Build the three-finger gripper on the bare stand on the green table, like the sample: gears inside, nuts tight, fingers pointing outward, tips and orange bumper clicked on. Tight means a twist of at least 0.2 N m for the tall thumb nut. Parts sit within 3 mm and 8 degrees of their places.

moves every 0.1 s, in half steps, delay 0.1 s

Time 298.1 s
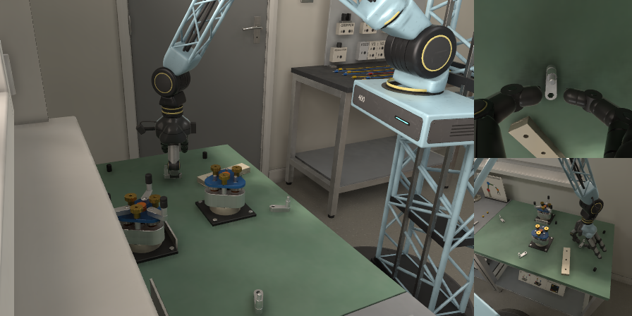C524 R459637539499600504488496599027t500474658i530625656m500524660r470625657e525475511

R499510497500502500500
R498510499
R500512500
R500512500
R500512500
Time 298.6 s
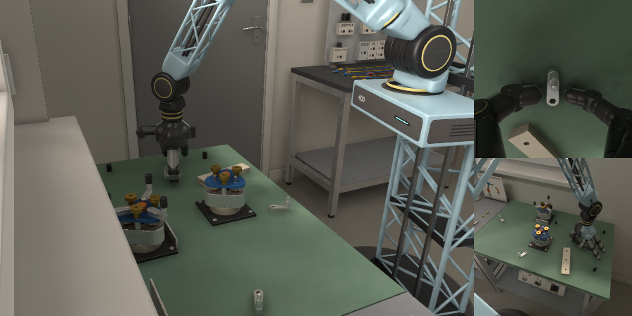C524 R459640538500600504489496599027t500474658i530625656m500524660r470625657e523478511

R500512500
R500510500
R500498500
hold
Rt500499501
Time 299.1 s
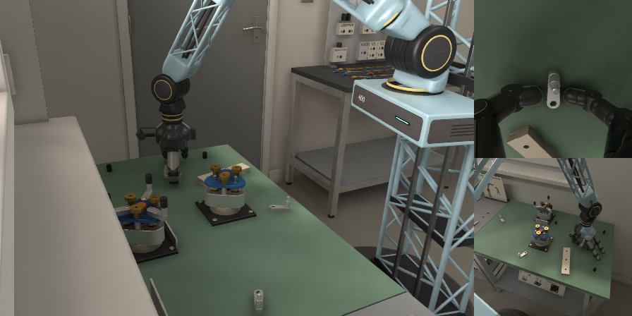C524 R459641538499600504489496599027t500474657i530625656m500524660r470625657e522478511

hold
R500500500
hold
Rt500503500m500496500
Rt500505500m500495500
Rm500495500
Rt500504500m500495500
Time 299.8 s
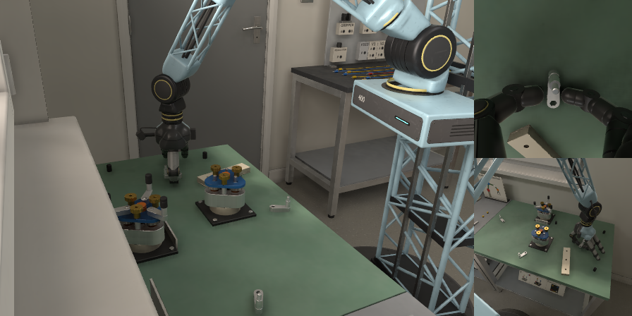C524 R459641538499600504489496599021t500477658i530625656m500521660r470625657e523478511

Rt500503500m500495500
Rt500503500m500495500
Rt500499500m500499500
Rt500503498i500497503m500493496r500498501
Rt500508495i500493506m500485491r500495504
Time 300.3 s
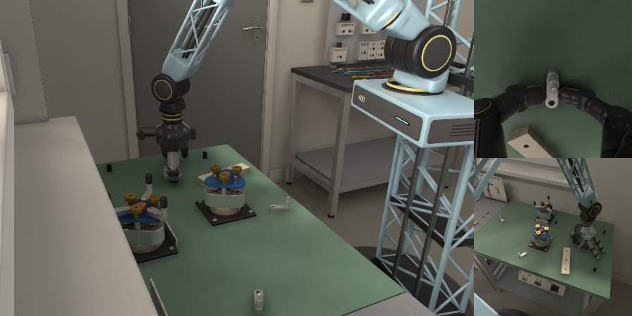C524 R459641538499600504489496599014t500479658i530625656m500516661r470624657e523478511

Rt500512493i500493506m500480488r500493506
Ri500492506m500482490r500492506
Rt500512494i500492506m500481490r500492506
Ri500492506r500492506
Rt500512494i500492505r500492505
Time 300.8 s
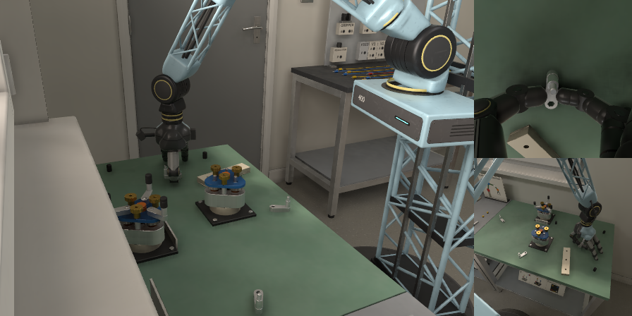C524 R459641538499600504489496599011t500480657i530614665m500514659r470614666e523478511

Ri500492505m500481489r500492505
R501492498i500492505r500492505
R502476497i500492505r500492505
R509458487498498499500i500492505r500492505
R520444470500494500500i500492504r500493504
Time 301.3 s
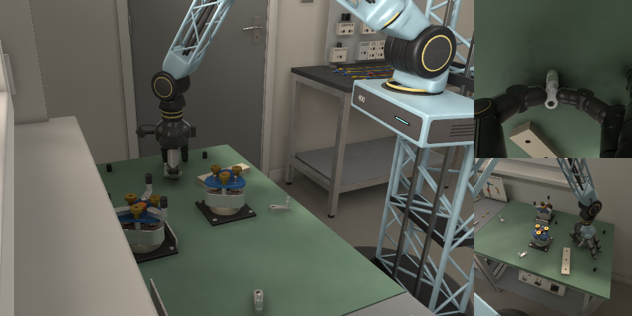C524 R459638538499600505489495599010t500480657i530604672m500514659r470604672e524477510

R530440446500488500500
R539442425500484500500
R545444417500484500500i500496502r500498501
R548444415500484500500
R549442413500484500500
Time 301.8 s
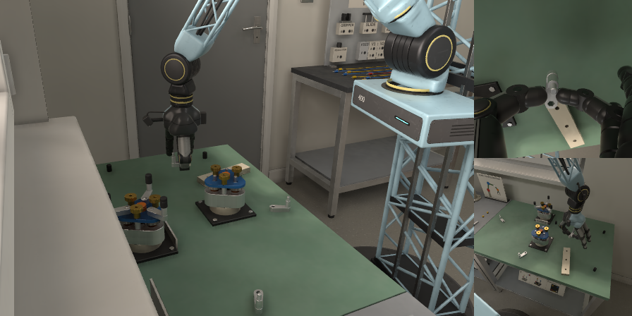C524 R468623521498600504477495597010t500480657i530596676m500514659r470599675e537464503

R547444413498482499500
R548446412498482499500
R549450413500482500500
R548458415500484500500
R543474423498484499500
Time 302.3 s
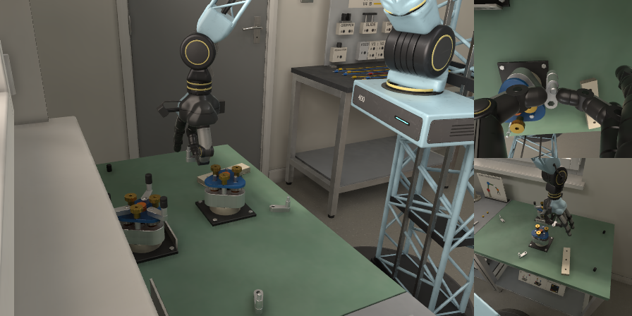C524 R481609499496600504462495593010t500480657i530595677m500514659r470598675e555451495

R532494440499488497500
R521512461501492498500
R511516479500496500500
R504510493
hold
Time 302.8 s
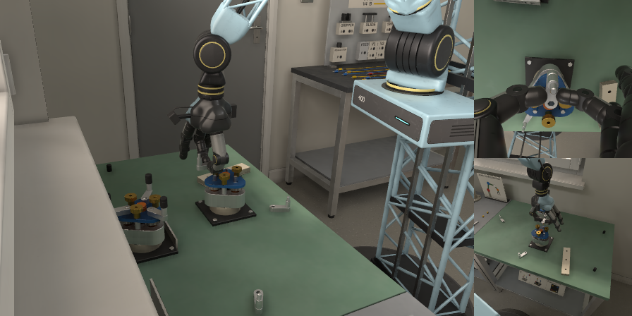C524 R487609487496600503455495589010t500480657i530595677m500514659r470598675e561449490

hold
hold
R500502500498500499500
R502506501498498499500
R502510501498498499500
R502512501
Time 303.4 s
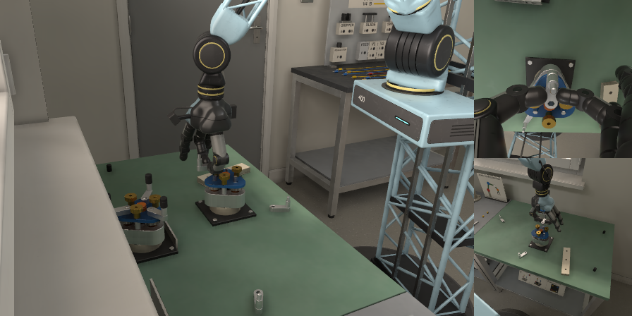C524 R487610487497600502455496589010t500480657i530595677m500514659r470598675e561449491

R500512500499500502500
R500512500
R502510501499500502500
R500510500
R500512500499500502500
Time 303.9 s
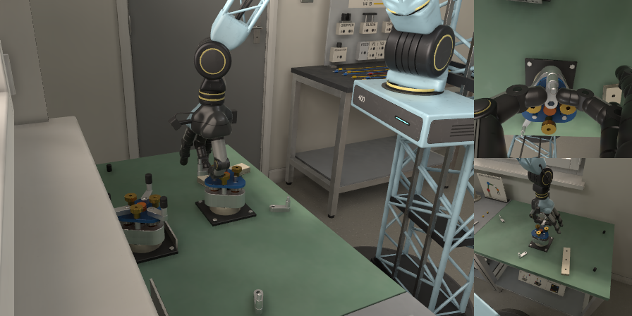C524 R488613487496600502454497589010t500480657i530595677m500514659r470598675e559451491

R500512500
R502512501499500502500
R502512501
R500512500499500502500
R500512500499500502500
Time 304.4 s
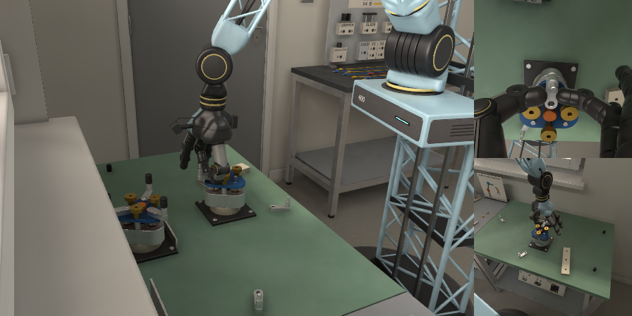C524 R488616487495600501454497589010t500480657i530595677m500514659r470598675e557452491

R499510502
R500506500
hold
hold
hold
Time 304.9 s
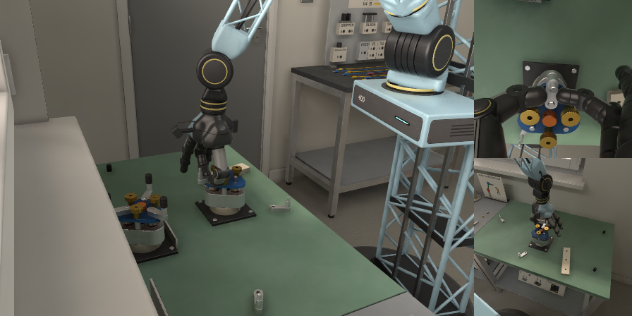C524 R488618487494600500454497589010t500480657i530595677m500514660r470598675e555453491

Rt500506497m500490495
Rt500500501m500499500
Rt500499500m500501500
hold
Rt500499499m500500499
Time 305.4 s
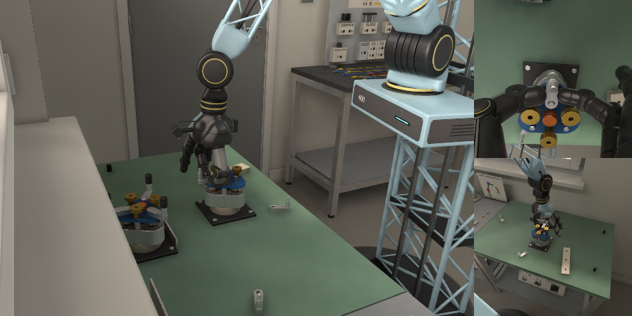C524 R488618487494600500454497589014t500479658i530595677m500516660r470598675e556453491

Rt500499499m500500499
Rt500495500m500504500
Rt500495500m500504500
Rt500497500
Rt500500501i500515492m500503500r500513492
Rt500502500i500520488r500516490
Ri500521487r500516490
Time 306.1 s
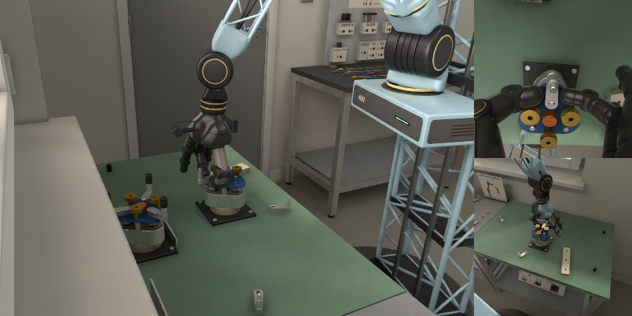C524 R488618487494600500454497589023t500474657i530598675m500520660r470600674e555453491

Rt500501500i500515489r500514490
Ri500510492r500511492
Ri500507494r500508493
R500492500
R500474500
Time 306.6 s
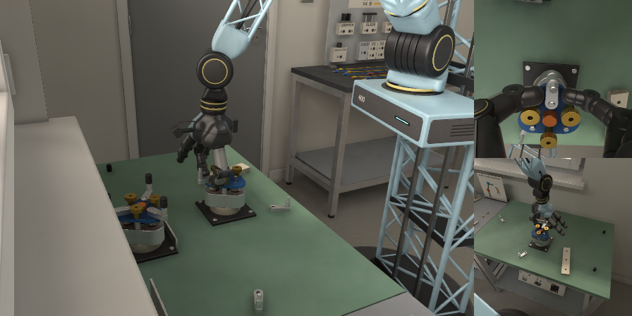C524 R488618487494600500454497589023t500476657i530622659m500522660r470622659e555453491

R503456495500498500500r500502499
R506442483500492500500i500501499
R514444459500484500500
R521458430501476498500
R530478410503468499500
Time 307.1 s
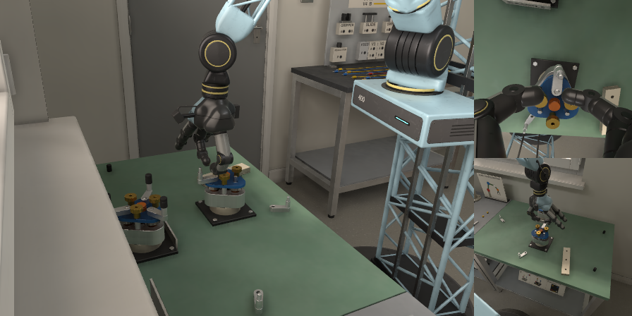C524 R489607483494600500449497586023t500476657i530624657m500522660r470625657e564447492

R532494399503464499500
R534500396501462498500
R534504396501462498500
R537506395501462498500
R537506395501462498500
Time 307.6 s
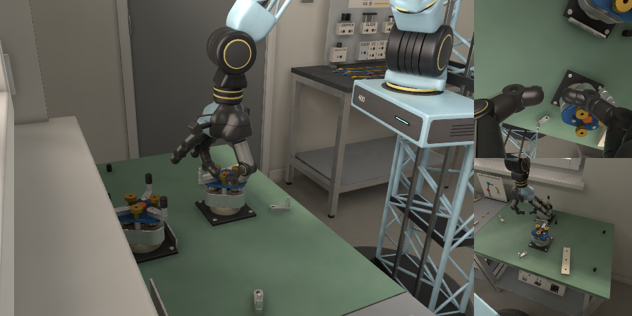C524 R497605458495600500425496566023t500476657i530625657m500522660r470625657e570447484

R535516399501462498500
R532532404501464498500
R530550410500466500500
R529562414500470500500
R527570418500470500500
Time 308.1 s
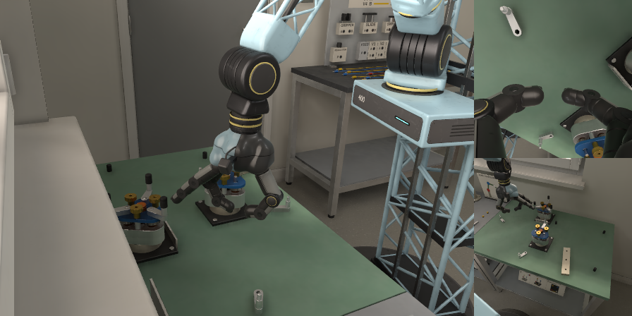C524 R506611432496600501407496538023t500476657i530625657m500522660r470625657e572454473

R527574418500470500500
R525572425500472500500
R524566434499476502500
R517556449499482502500
R511544469499490502500
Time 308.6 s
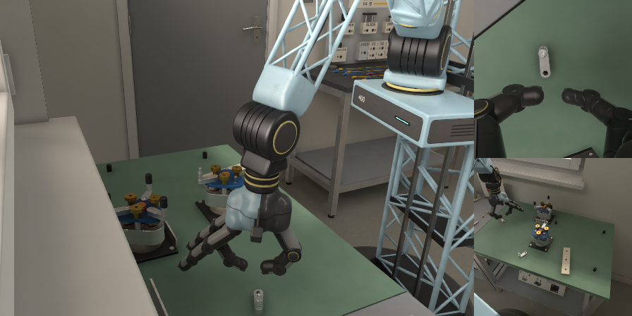C524 R513630412496600501401496513023t500476657i530625657m500522660r470625657e568469458

R503528488
hold
R500500500
R502498501498498499500
hold
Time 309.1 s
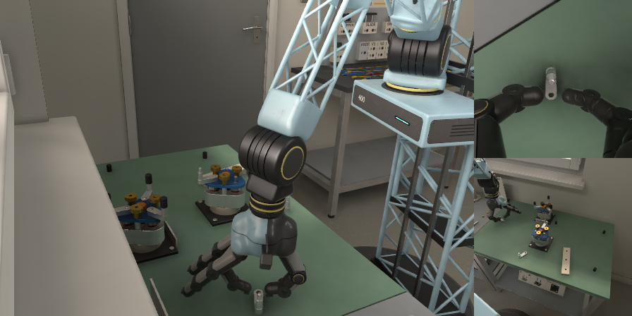C524 R515636407495600501400495508023t500476657i530625657m500522660r470625657e568474454

R499500502500500500500
hold
hold
R499504502
R500508500
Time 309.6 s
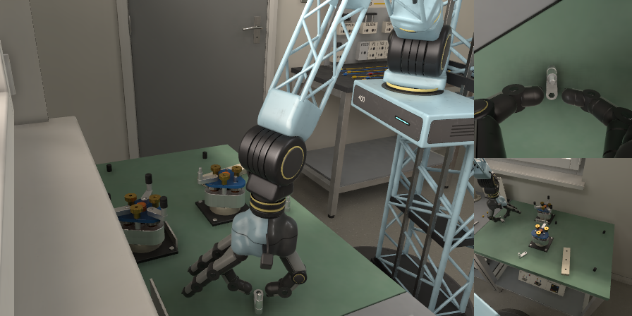C524 R515636407496600500400496508023t500476657i530625657m500522660r470625657e567474454

R500512500500498500500
R500512500
R500512500
R500512500
R502512501
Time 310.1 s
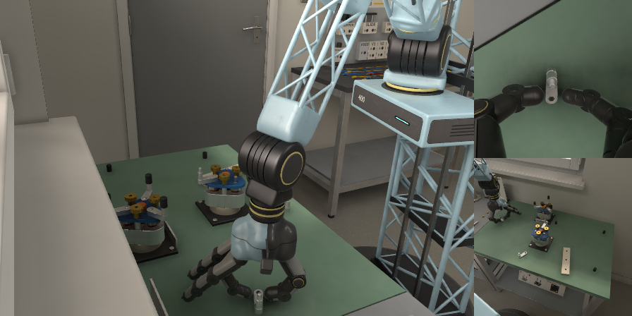C524 R515639407496600500400496507023t500476657i530625657m500522660r470625657e566476453

R501512503
R500510500
R500510500
R500500500t500500501
hold
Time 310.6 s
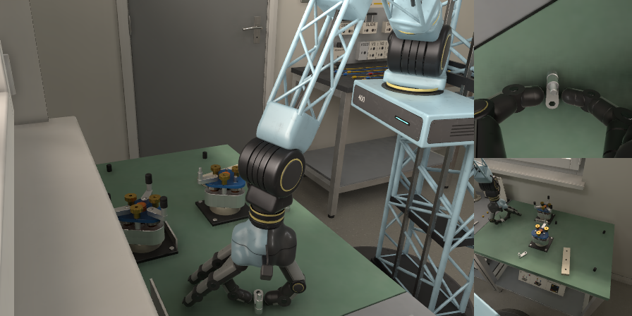C524 R515642407496600500400496507022t500476657i530625657m500522660r470625657e566477453

hold
Rt500500501
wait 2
Rt500501501m500498500
Rt500504500m500495500
hold
Rt500504500m500495500
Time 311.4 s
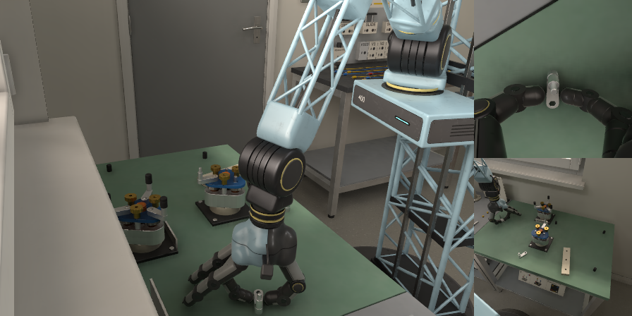C524 R515641407496600500400496507018t500478658i530625657m500519660r470625657e566477453

Rt500503500m500495500
Rt500500499i500499501m500497498
Rt500505497i500494505m500490494r500495504
Rt500510494i500493506m500483489r500493506
Rt500511494i500492506m500482489r500493506
Rt500512494i500492506m500482490r500492506
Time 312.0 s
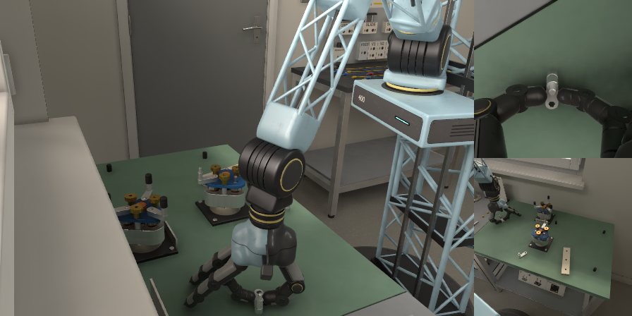C524 R515642407496600500400496507011t500480657i530620661m500515659r470621660e566477453

Ri500492506r500492506
R500498500i500492505r500492506
Ri500492505m500481490r500492505
R500498500i500492505r500492505
R502486501i500492505r500492505
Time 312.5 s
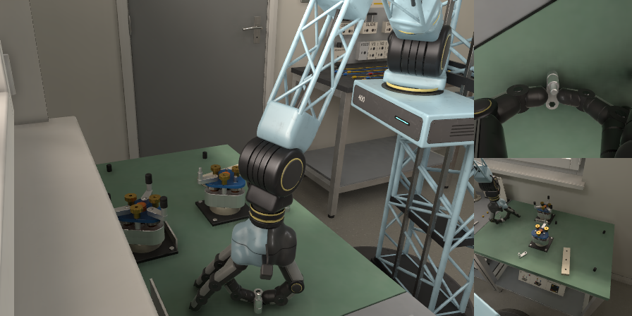C524 R515641407495600500400495507011t500481657i530611667m500515659r470612667e566477453

R501472506500498500500i500492505r500492505
R498458518500492500500i500492505r500492505
R495454537499486497500i500491504r500494503
R492454564499476497500
R490460589501468498500
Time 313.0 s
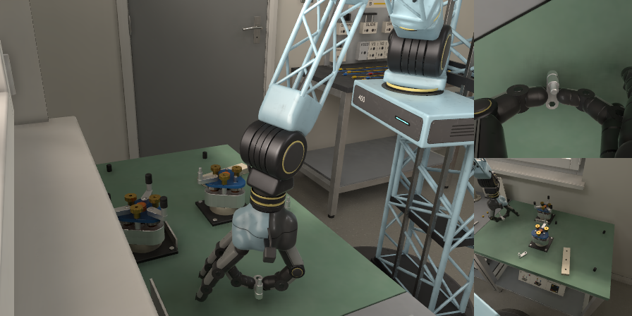C524 R515634411495600500400495502011t500481657i530600674m500515659r470601674e567471458

R490462601500462500500i500498501r500497501
R489462605498460499500
R488462607499458497500r500496501
R488462607501458498500
R489462605501460498500
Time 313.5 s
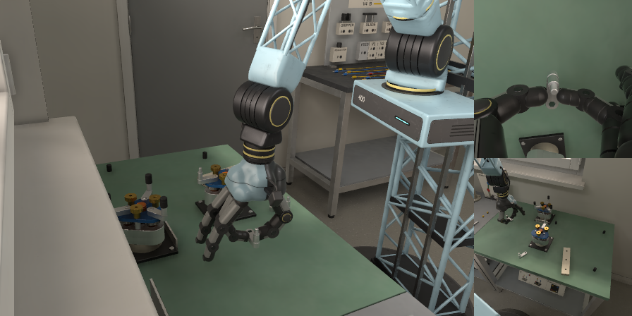C524 R512624436496600498405495468010t500481657i530595676m500515659r470596676e560457479

R489460605501460498500
R488460607501460498500
R486462606501460498500
R488464602501460498500
R489466598501462498500
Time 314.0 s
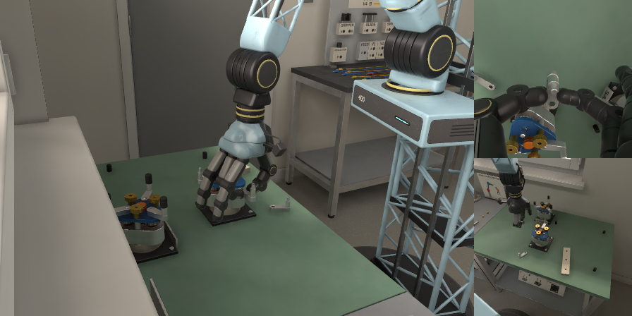C524 R509614463497600497424495436010t500481657i530594676m500515659r470594676e557446504

R490472584501468498500
R491482568501476498500
R497500546501484498500
R497510527501490498500
R500510512
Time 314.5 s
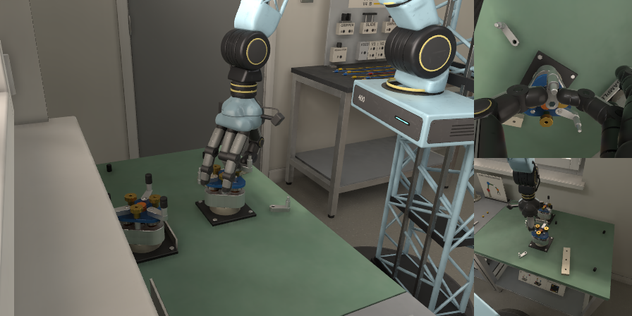C524 R506608483498600496443496418010t500481657i530594676m500515659r470594676e558441521

R499504504
hold
hold
hold
R500504500
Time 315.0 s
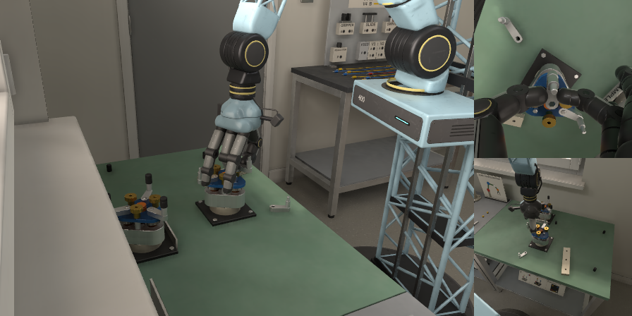C524 R506609485499600497445497417010t500481657i530594676m500515659r470594676e556442522

R501508503
R501512503498500499500
R500512500
R500512500
R500512500498500499500
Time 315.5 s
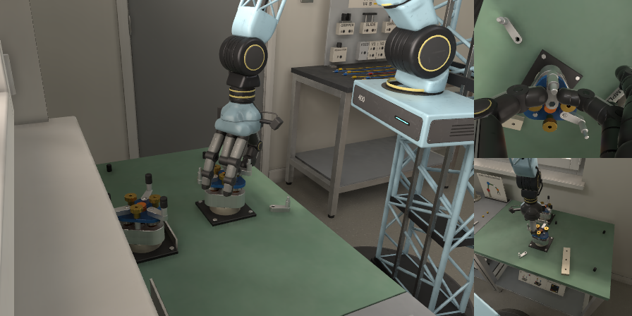C524 R506612485500600496445497417010t500481657i530594676m500515659r470594676e554443522

R500510500
R499512502
R500512500
R500512500499500497500
R500510500
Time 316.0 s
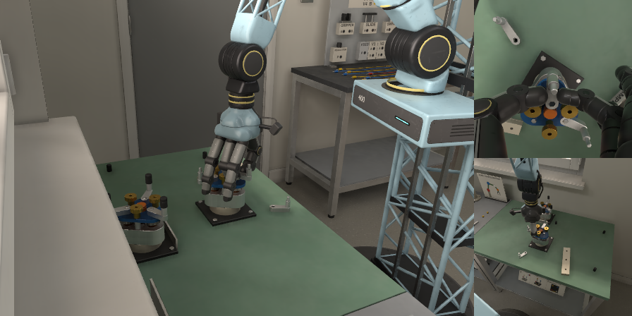C524 R506615485500600495445496417010t500481657i530594676m500515659r470594676e552445522

R499512502
R500512500498500499500
R500512500
R499508502
hold
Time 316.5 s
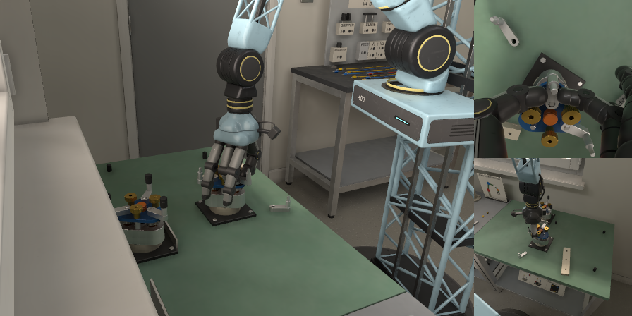C524 R506618485502600494445497417010t500481657i530594676m500515659r470594676e549447522

R500500500
hold
Rt500511495m500482490
Rt500505498m500491496
Rt500499500m500499500
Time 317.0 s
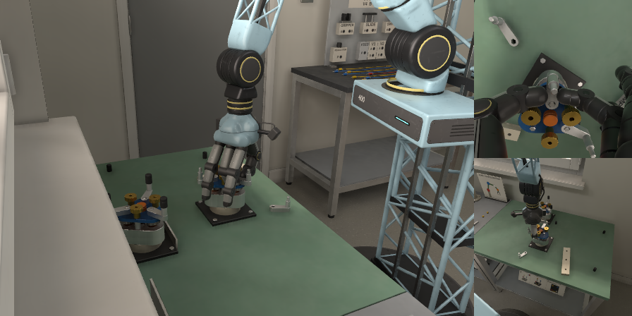C524 R506618485502600494445496417011t500481657i530594676m500515659r470594676e548447522

Rm500501500
hold
Rt500499499m500500499
Ri500502499m500501499r500502499
Rt500496500m500504500
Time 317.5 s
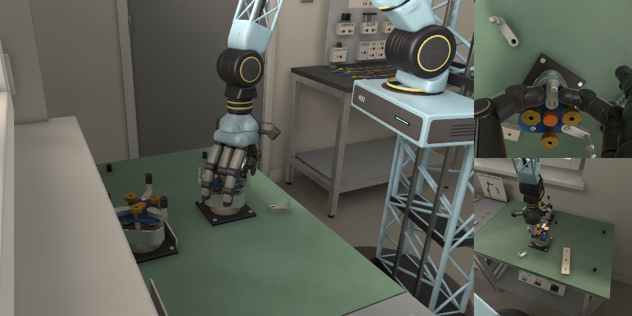C524 R506618485502600494445496417015t500479657i530594676m500517660r470594676e548447522

Rt500496500m500504500
Rt500497500i500503499r500503499
Rt500500501i500514493r500515492
Ri500517490r500520489
Ri500516490r500519488
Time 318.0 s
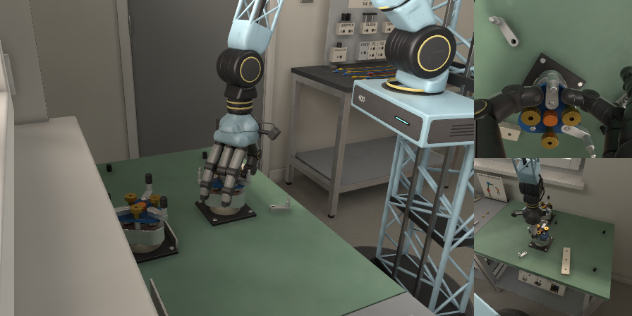C524 R506618485502600494445496417022t500476657i530604672m500521660r470604671e548447522

Ri500514490r500513491
hold
hold
R500490500
R500476500
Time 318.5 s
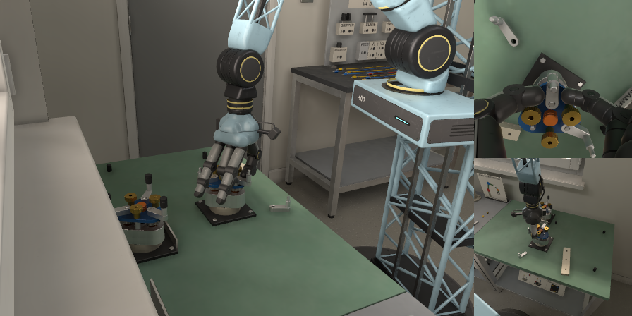C524 R506618485502600494445497417021t500476658i530620661m500521660r470621660e548447522

R506456502500498500500i500502498r500501499
R514440504500494500500i500503498m500501500r500502498
R524438506500486500500i500503497r500503497
R538454511502478501500i500502498
R549480513502470501500
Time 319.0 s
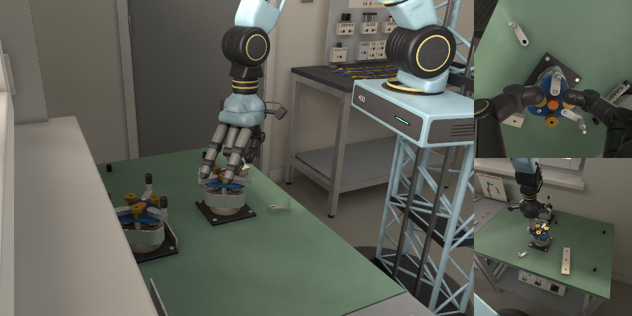C524 R510606486502600495451496413022t500476658i530623658m500522660r470623658e558440527

R553506513501468503500
R553536513501468503500
R549562513502472501500i500501500
R546582511500474500500
R545592512499474502500
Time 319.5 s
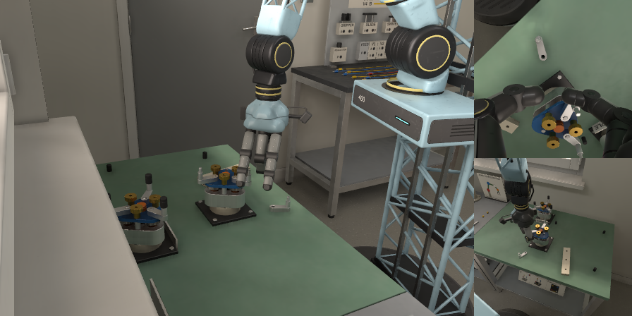C524 R523613489501600496476496403022t500476658i530625657m500522660r470624657e560438527

R542590513501476503500
R535582508501480503500
R526566505501486503500
R514546504499492502500
R506524502499496502500
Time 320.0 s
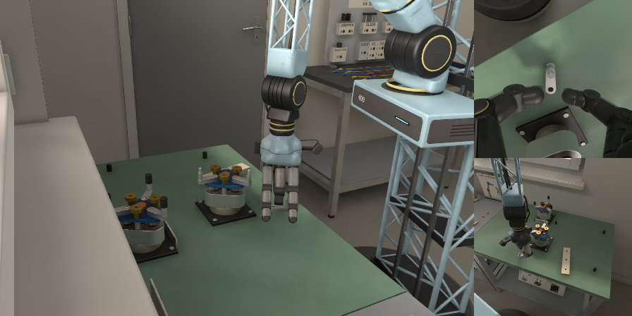C524 R532634492500600496494496400022t500476658i530625657m500522660r470624657e547451513

R502510501
hold
hold
hold
R500502500500498500500
R500508500500494500500
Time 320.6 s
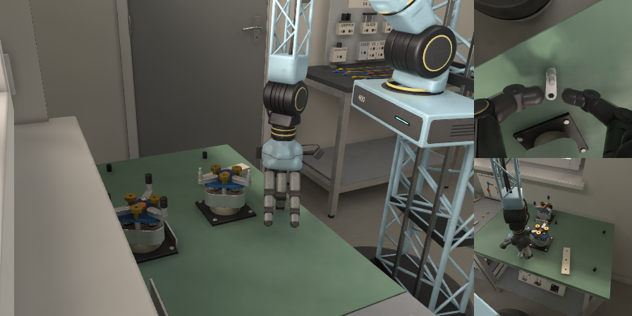C524 R532636492500600495495495400022t500476658i530625657m500522660r470624657e545453509

R500512500502492501500
R500512500502494501500
R500510500
R499510502
R500512500
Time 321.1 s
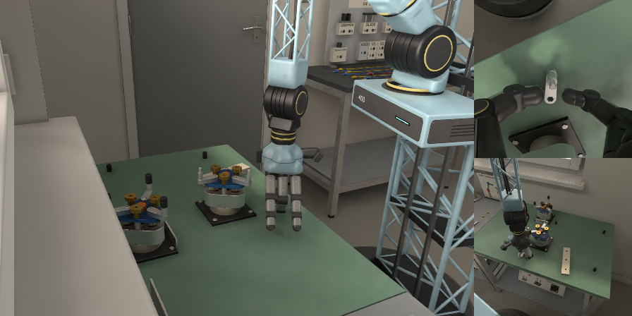C524 R532639492500600496499496400022t500476658i530625657m500522660r470624657e544455506

R500512500
R500512500
R500512500
R500508500
R500498500
